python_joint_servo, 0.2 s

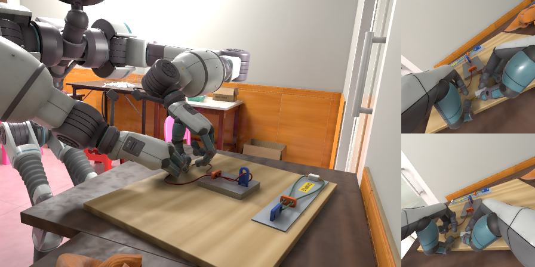R joints 147 48 -138 117 152 15 12, 733 -45 809, -1 82 -57, 100 1 0, 0, tips 24 44 153, 24 72 155, 9 56 79. L joints 123 34 -95 119 42 -89 98, 729 16 799, 10 0 -100, -98 -19 -9, 4, tips 24 -41 133, 26 -76 135, 9 -54 92. Torso joints 271. Base. Camera 1256 -577 1078, -63 74 -24, 75 66 6
right.servo_j([2.560, 0.837, -2.400, 2.038, 2.646, 0.268, 0.206])
right.gripper.move(0.000)
right.move_thumb(0.024, 0.044, 0.153)
right.move_index(0.024, 0.072, 0.155)
right.move_middle(0.009, 0.056, 0.079)
left.servo_j([2.151, 0.595, -1.663, 2.071, 0.730, -1.561, 1.718])
left.gripper.move(0.004)
left.move_thumb(0.024, -0.041, 0.133)
left.move_index(0.026, -0.076, 0.135)
left.move_middle(0.009, -0.054, 0.092)
torso.move(0.271)
base.move(0.000, 0.000, 0.000)

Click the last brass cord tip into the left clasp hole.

right.servo_j([2.558, 0.836, -2.400, 2.038, 2.646, 0.270, 0.205])
right.move_thumb(0.029, 0.082, 0.135)
right.move_index(0.032, 0.035, 0.136)
left.servo_j([2.154, 0.593, -1.663, 2.067, 0.738, -1.585, 1.723])
left.move_thumb(0.024, -0.040, 0.133)
base.move(0.000, 0.000, -0.001)
